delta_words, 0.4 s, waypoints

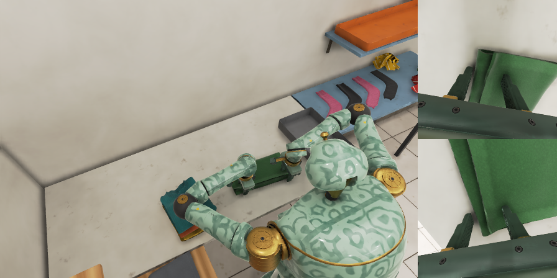R 298 1091 714, -3 100 9, -31 -10 95, 51. L 88 1090 650, -3 99 11, -31 -11 95, 51. Base. Camera 1914, -5 75 66, 100 6 0

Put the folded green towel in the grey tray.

R down 4 away 1 L down 6 away 1 tipaway 0
